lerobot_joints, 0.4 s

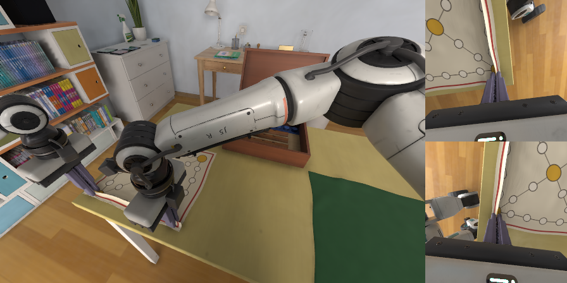R joints 105 -7 -104 96 -77 73 29, 322 102 14, 1 0 -100, 94 -34 1, 3. L joints 82 72 -83 112 88 -91 -70, 408 353 14, 0 0 -100, -94 34 0, 3. Torso joints 216. Base. Head 0 42. Camera 153 -1 432, 74 0 -67, 0 -100 0
{"right_j1.pos": 104.6, "right_j2.pos": -6.5, "right_j3.pos": -103.8, "right_j4.pos": 96.3, "right_j5.pos": -77.1, "right_j6.pos": 73.4, "right_j7.pos": 28.9, "right_grip.pos": 2, "left_j1.pos": 82.2, "left_j2.pos": 71.9, "left_j3.pos": -82.6, "left_j4.pos": 111.6, "left_j5.pos": 87.8, "left_j6.pos": -90.8, "left_j7.pos": -70.3, "left_grip.pos": 2, "t1.pos": 216.3, "forward.pos": 0.0, "left.pos": 0.0, "turn_left.pos": 0.0, "pan.pos": 0.0, "tilt.pos": 41.9}

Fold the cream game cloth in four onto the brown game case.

{"right_j1.pos": 104.4, "right_j2.pos": -6.5, "right_j3.pos": -104.0, "right_j4.pos": 96.1, "right_j5.pos": -77.1, "right_j6.pos": 73.4, "right_j7.pos": 28.6, "right_grip.pos": 0, "left_j1.pos": 82.0, "left_j2.pos": 71.6, "left_j3.pos": -82.8, "left_j4.pos": 111.3, "left_j5.pos": 87.8, "left_j6.pos": -90.8, "left_j7.pos": -70.3, "left_grip.pos": 1, "t1.pos": 215.8, "forward.pos": -0.1, "left.pos": -0.1, "turn_left.pos": 0.0, "pan.pos": 0.0, "tilt.pos": 41.9}
